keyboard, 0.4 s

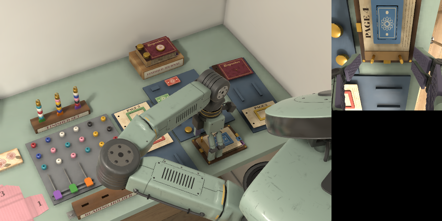R 143 1290 1038, 0 100 0, 48 0 -88, 89. Base. Camera 1328, 1 74 67, 100 -2 0

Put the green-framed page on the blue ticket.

> a53 r28 w26
